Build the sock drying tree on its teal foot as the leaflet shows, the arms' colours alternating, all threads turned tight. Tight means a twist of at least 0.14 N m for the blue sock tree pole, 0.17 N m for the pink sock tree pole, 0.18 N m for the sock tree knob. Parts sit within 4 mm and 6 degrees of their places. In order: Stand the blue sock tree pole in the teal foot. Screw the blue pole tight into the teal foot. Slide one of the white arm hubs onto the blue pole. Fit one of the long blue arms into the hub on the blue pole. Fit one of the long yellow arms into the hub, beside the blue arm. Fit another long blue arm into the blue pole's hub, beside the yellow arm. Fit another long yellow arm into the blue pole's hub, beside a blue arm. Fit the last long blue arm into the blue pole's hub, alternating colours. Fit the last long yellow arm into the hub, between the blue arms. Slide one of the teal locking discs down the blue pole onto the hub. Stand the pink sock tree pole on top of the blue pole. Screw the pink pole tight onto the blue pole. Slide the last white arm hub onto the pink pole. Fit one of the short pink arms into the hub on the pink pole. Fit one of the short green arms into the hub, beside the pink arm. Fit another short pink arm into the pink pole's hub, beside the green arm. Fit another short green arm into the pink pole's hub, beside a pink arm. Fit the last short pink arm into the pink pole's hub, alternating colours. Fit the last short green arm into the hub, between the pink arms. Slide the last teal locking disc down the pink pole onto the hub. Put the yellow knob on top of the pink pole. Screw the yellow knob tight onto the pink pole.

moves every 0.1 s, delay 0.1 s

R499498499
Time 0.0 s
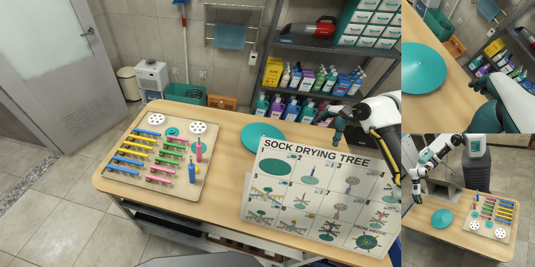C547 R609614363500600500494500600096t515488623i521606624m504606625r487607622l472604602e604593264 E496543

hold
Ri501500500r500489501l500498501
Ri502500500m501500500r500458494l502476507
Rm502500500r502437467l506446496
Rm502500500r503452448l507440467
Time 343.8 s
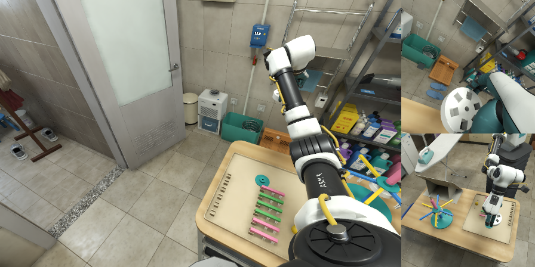C542 R583590414500600500560500580077t515502624i524594626m506594625r490543556l478542551e568584325 E470542

B475476436
B472474430
R496497498500500500500 B471474427
B472474428
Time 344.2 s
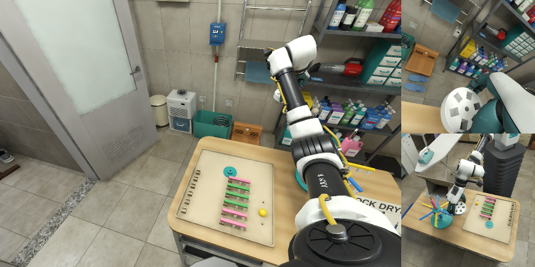C542 R582590414500600500560500580077t515502624i524594626m506594625r490543556l478542551e566584325 E470542

B474476433
B477479441
B481482452
B487487465
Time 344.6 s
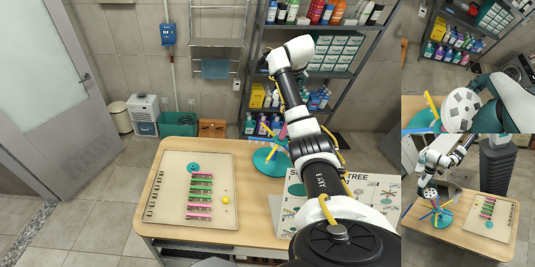C542 R581590415499600500560500580077t515502624i524594626m506594625r490543556l478542551e564584326 E470542

B493493480
hold
hold
hold
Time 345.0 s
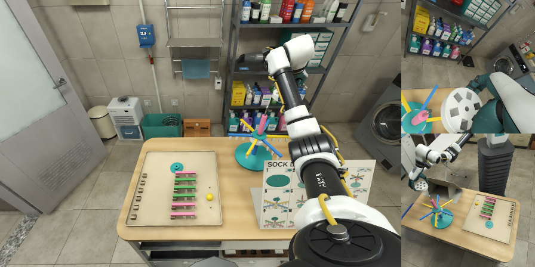C542 R581590415499600500560500580077t515502624i524594626m506594625r490543556l478542551e563584327 E470542

hold
hold
hold
hold
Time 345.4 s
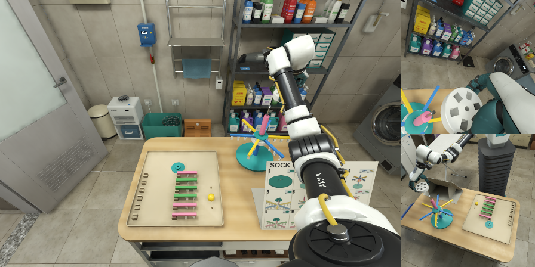C542 R582590415500600500560500580077t515502624i524594626m506594625r490543556l478542551e565584326 E470542

hold
hold
R490501501
R482506503501500500500
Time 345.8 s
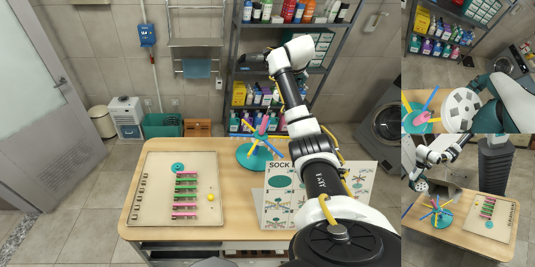C542 R582590415500600500560500580077t515502624i524594626m506594625r490543556l478542551e564584326 E470542

R474513506
R474518506502500500500
R481518503
R492515500
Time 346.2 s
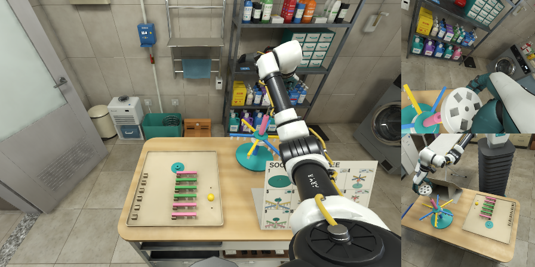C542 R573596418500600501560499580077t515502624i524594626m506594625r490543556l478542551e558589327 E470542

R499507498
hold
hold
hold
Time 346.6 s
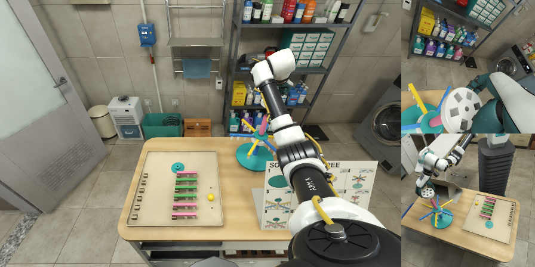C542 R572599418500600502560499580077t515502624i524594626m506594625r490543556l478542551e559590326 E470542

hold
hold
hold
R500498497
hold
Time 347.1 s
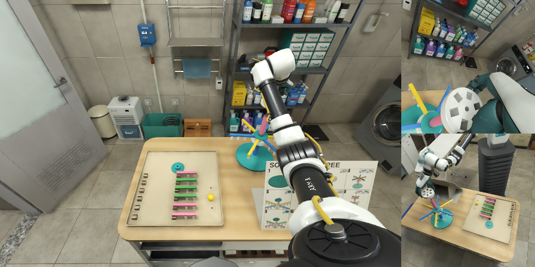C542 R572599418500600502560499580077t515502624i524594626m506594625r490543556l478542551e559590326 E470542

hold
hold
R500501499
R500505500
R500509500
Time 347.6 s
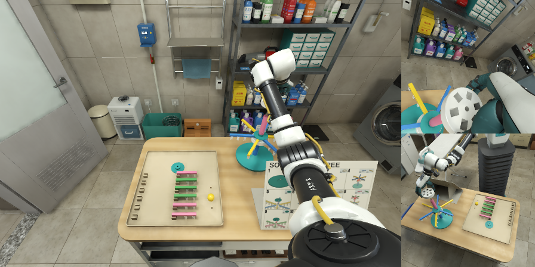C542 R572600418500600502560499580077t515502624i524594626m506594625r490543556l478542551e559590326 E470542

R499508499
R499505498
Rt502523500i500488501
hold
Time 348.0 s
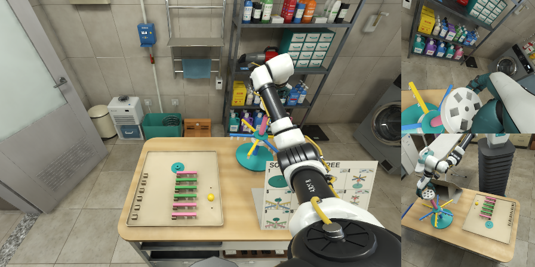C542 R572603418500600502560499580077t515502624i524594626m506594625r490543556l478542551e559592325 E470542

hold
R500507498
R500517498
R500525498
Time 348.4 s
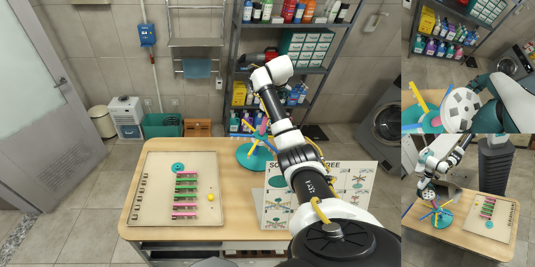C542 R572607418500600502560499580077t515502625i524594626m506593625r490543556l478542551e560593324 E470542

R500526498
R499520498
R499511498
R499504498
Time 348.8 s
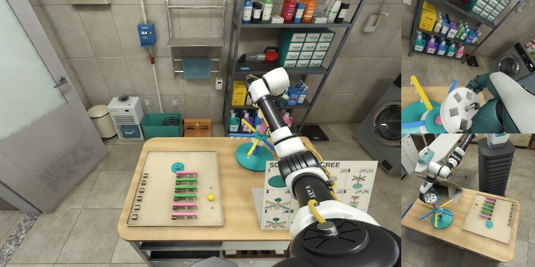C542 R572615418500600502560499580077t515502625i524594626m506593625r490543556l478542551e560596321 E470542

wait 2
Rt500512501i500494501m500494500
Rt500499500i500499500m500499500
Rt500498500i500502500m500502500
Rt500497500i500504500m500504500
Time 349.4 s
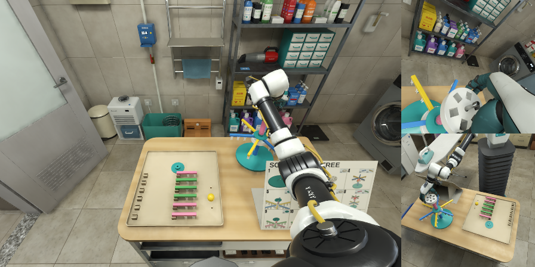C542 R572616418500600502560499580080t515500625i524595626m506594625r490543556l478542551e561596321 E470542

Rt500493500i500507500m500508500r500499502l500499501
Ri499504500m500506500r500498506l501497503
Rr500499505l501498505
hold
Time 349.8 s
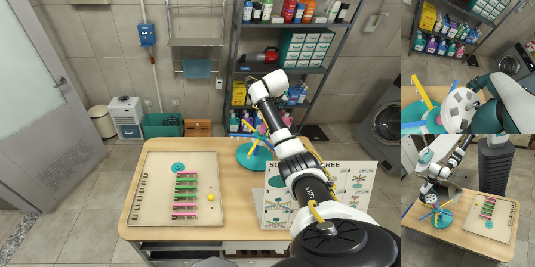C542 R572616418500600502560499580094t515492624i524601626m506601625r490541560l478539553e561596321 E470542

R500491499i500501500r500500502l500500502
R500478499r500500502l500500502
R500467499r500500502
R499463498r500500502l501500502
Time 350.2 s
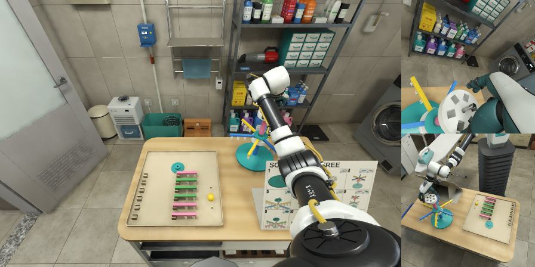C542 R572611418500600502560499580095t515492624i524602626m506602625r490541563l478539557e560595322 E470542

R499471498r500500502
R499483498r500500502l500500502
hold
R500498498r500499501l500500501
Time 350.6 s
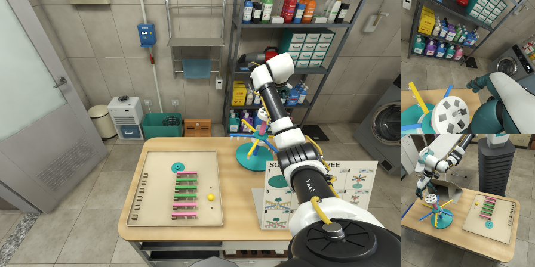C542 R572603418500600502560499580094t515492624i524602626m506602625r490541565l478539559e559591325 E470542

hold
R500496498t500505500i500497500m500494500
R499489498t500511500i500491500m500488500
R496481498500499500500t500511500i500490499m500488500
R480479495500496500500t500510499i500491499m500488500
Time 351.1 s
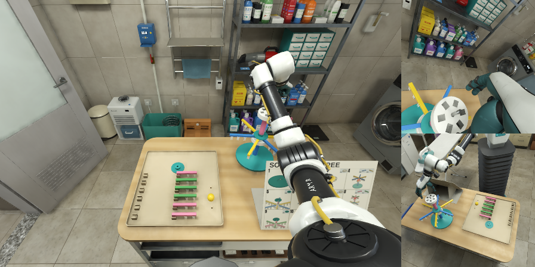C542 R572601418500600502560499580078t516501625i524594626m506593625r490540566l478539559e559591325 E470542

R463484491500492500500t499511500i500490500m500488500
R454502484499491500500t499512500i500488500m500488500
R458520477499492500500t500512500i500488500m500488500
R466537471499493500500t500510500i500488500m500488500
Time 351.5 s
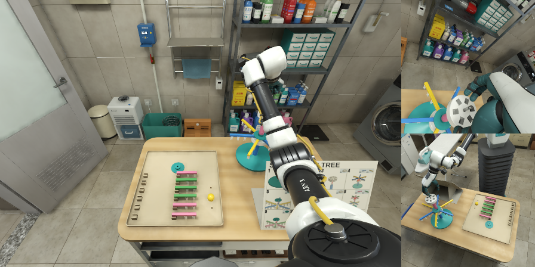C542 R559598414500600501553499585049t515514625i524580625m506577625r490540566l478539559e555592326 E470542

R473543469500495500500t500509500i500488500m500489500
R476547468500496501500t500509500i500490500m500495500
R477547468499496501500t500503500m500496500
R476547467499496500500t500504500i500497500
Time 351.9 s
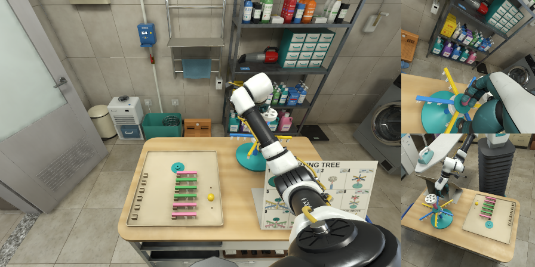C542 R547617402499600501546499589024t515526625i524565625m506566625r490540566l478539559e560608312 E470542

R476547468499496500500t500503499i500498499m500497499
R476546468499496500500t501508498i500496499m500496499r500500498l501500498
R476547469499496500500t500501500i500501500m500501500r501500500l501500500
R476547469500496500500t500499501i500501501r500500501
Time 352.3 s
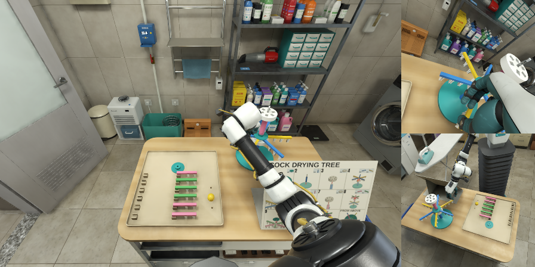C542 R539634391500600500542500591016t515531623i524562625m506562625r490540565l479539558e559616302 E470542

R476547469500496500500r500500501l500500501
R477546468500496500500
R477545469500496500500
R481537474500496500500
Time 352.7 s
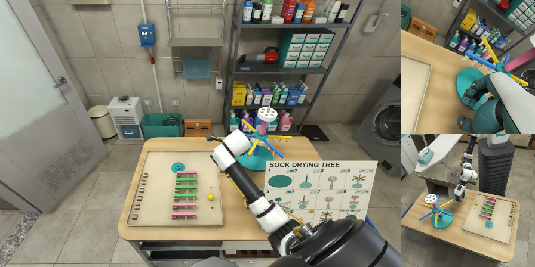C542 R529654379500600500537500593020t515529625i524564626m506565625r490540566l479539559e551629284 E470542

R485528481
R492515489
hold
hold
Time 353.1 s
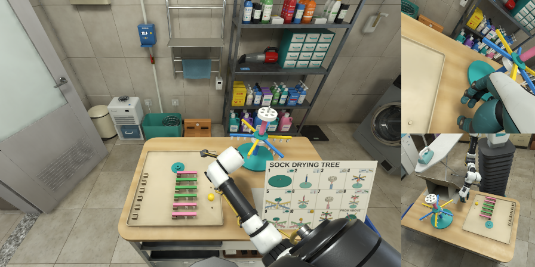C542 R526662374500600500535500594020t515529625i524564626m506565625r490540566l479539559e547631277 E470542

hold
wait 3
R498499501
hold
hold
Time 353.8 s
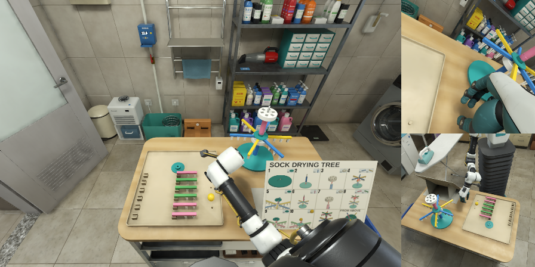C542 R525662374500600500535500594020t515529625i524564626m506565625r490540566l479539559e547631278 E470542

hold
B499500501
B495504508
B486511521
B476519535
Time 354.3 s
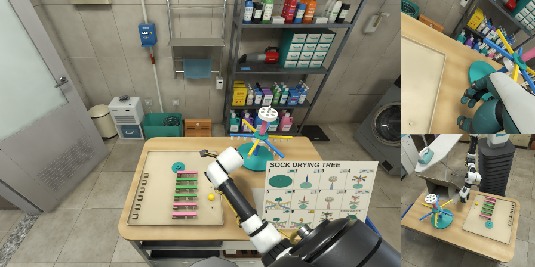C542 R525663373500600500535501594020t515529625i524564626m506565625r490540566l479539559e545631275 E470542

B468525547
B461529557
B457531562
B458531561
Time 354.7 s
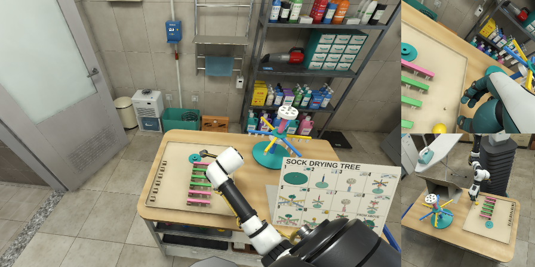C542 R525662373500600500535500594020t515529625i524564626m506565625r490540566l479539559e547632276 E470542

B460530558
B465526552
B473520541
B483514526
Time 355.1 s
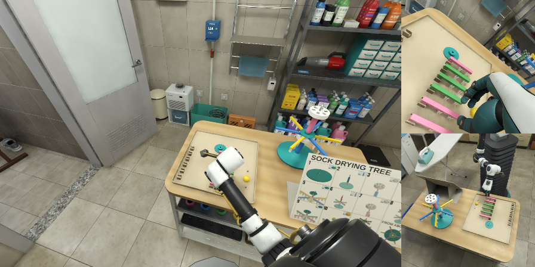C541 R526662375500600500535500594020t515529625i524564626m506565625r490540566l479539559e547631279 E470542

B492506511
hold
hold
hold
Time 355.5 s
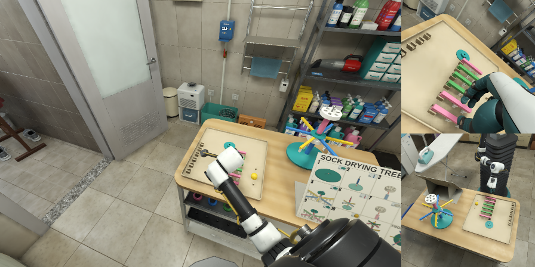C541 R526662375500600500535500594020t515529625i524564626m506565625r490540566l479539559e547631279 E470542

hold
hold
hold
hold
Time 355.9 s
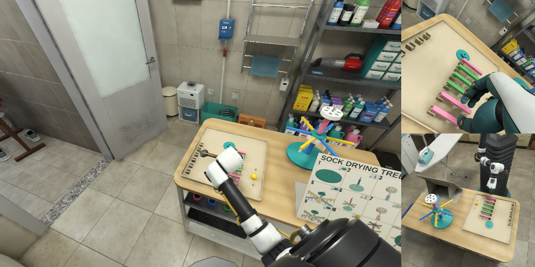C542 R525662374500600500535500594020t515529625i524564626m506565625r490540566l479539559e547631278 E470542

hold
R500515502
R501530503500501500500
R501536501
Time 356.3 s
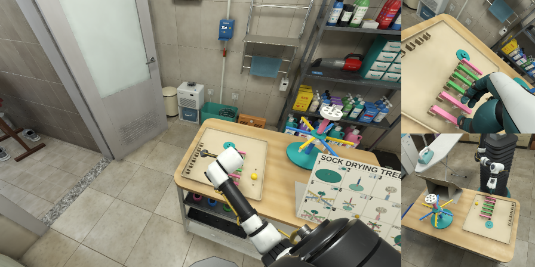C542 R525666374500600500535500594020t515529625i524564626m506565625r490540566l479539559e546632277 E470542

R500531500
R499518499
R499507499
hold
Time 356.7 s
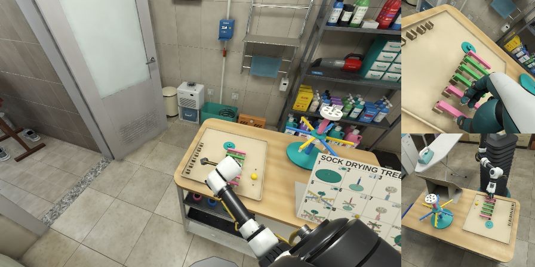C542 R526676375500600500535500594020t515529625i524564626m506565625r490540566l479539559e544632276 E470542

hold
hold
R500509500
R500519500
R500522499
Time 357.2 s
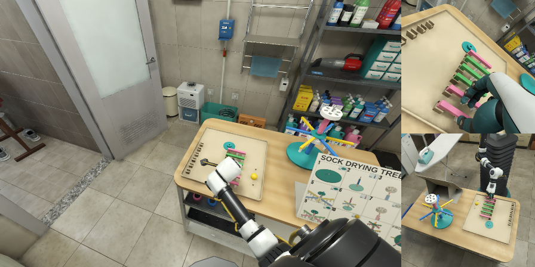C542 R526679375500600500535500594020t515529625i524564626m506565625r490540566l479539559e544632275 E470542

R499516499
R499508499
R499503499
hold
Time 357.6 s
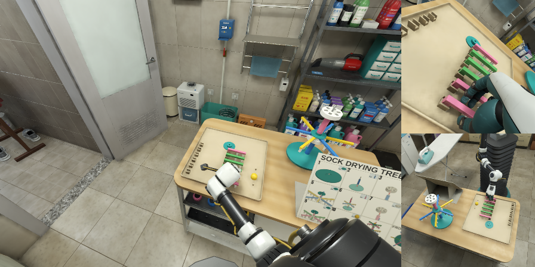C542 R526685375500600500535500594020t515529625i524564626m506565625r490540566l479539559e543633275 E470542

hold
Rt500506500i500494500m500495500
hold
Rt500506500i500493500m500495500
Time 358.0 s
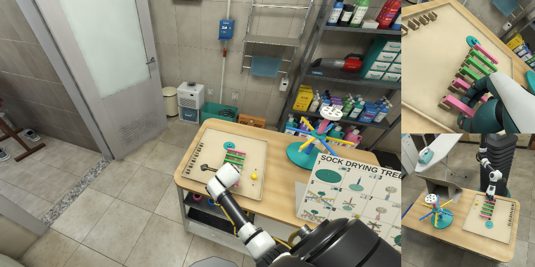C542 R526685375500600500535500594018t515530625i524563626m506564625r490540566l479539559e543633275 E470542

Rt500506500i500493500m500495500
Rt500500499i500498499m500495500
Rt500503499i499495499m500499500
Rt501514496i498491497m500497498r500500499l500500499
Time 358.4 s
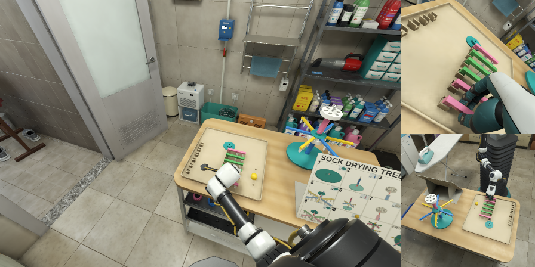C542 R526685375500600500535500593010t515533625i524558626m506557626r490540566l479539559e543633275 E470542

Rt502523492i498487496m500493496r500500497l501500497
Rt503528488i497484493m500489494
Rr500500497l501501497
Rt502526489r500500497
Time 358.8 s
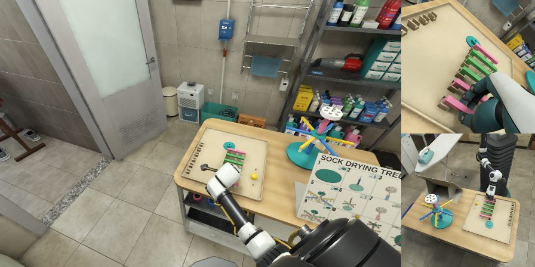C542 R526685375500600500536500593006t516536624i525557627m507558625r490540564l479539557e543633275 E470542

Ri495483493r500500497l500500498
Rm498488494r500500497l500500498
hold
R499497500t503525489r500501497l500501498
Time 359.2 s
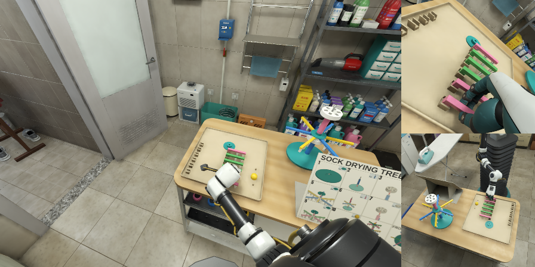C542 R526685375500600500536500593006t515536624i524558626m506558625r490540560l479540554e543633275 E470542

R499492500
R500483500
R500467499r500501499l500501499
R500452499
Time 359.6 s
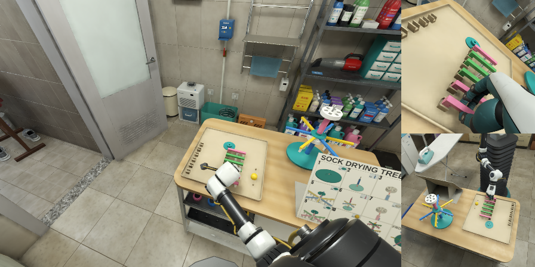C542 R526681375500600500536500593006t515536624i524557626m506558625r490541557l479540552e544632275 E470542

R502442501500501500500
R507438504500502500500r499501499l500501499
R516441509499505499500
R525445515499508499500
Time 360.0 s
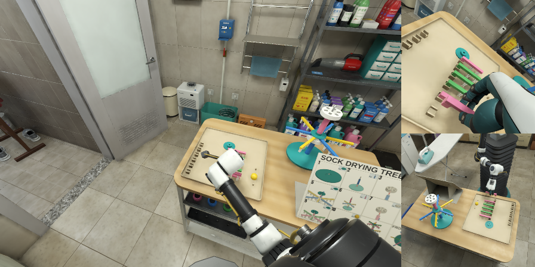C542 R527663375499600500537500593006t515536624i523557626m506558625r490542557l478542551e548631279 E470542

R533450519500511500500
R538453521500512500500
R540454522500512500500
R540455522500512500500
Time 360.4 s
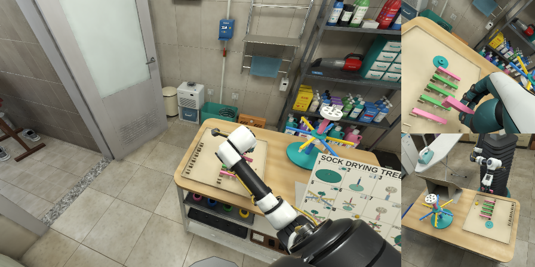C542 R539644382500600500548500588006t515536624i523557626m506558625r490542556l478542551e560622291 E470542

R540456521500513500500
R540455521500513499500
R539456521500513499500
R540456522500512499500
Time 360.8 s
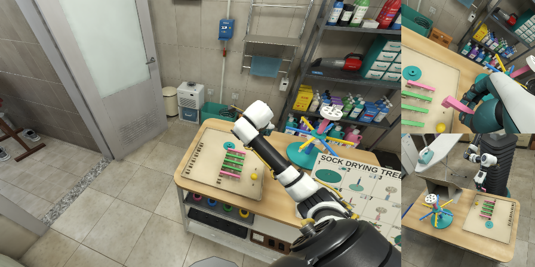C542 R557625391500600500564500577006t515536624i523557626m506558625r490542556l478542551e574605305 E470542

R540456522500512500500
R540455522500512500500
R540455521500513500500
R540456521500513499500
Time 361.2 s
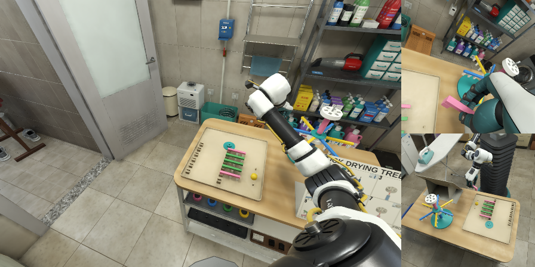C542 R570611399499600500574501567006t515536624i523557626m506558625r490542556l478542551e575596312 E470542

R539456521501513499500
R538457521501512499500
R533462518500511499500
R526470514500508499500
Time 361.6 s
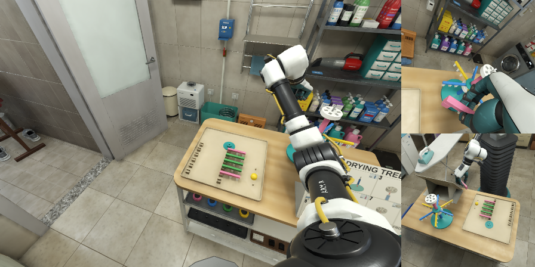C542 R586594407499600500585501553006t515536624i523557626m506558625r490542556l478542551e567587323 E470542

R515481507
R506491502501502498500
hold
hold
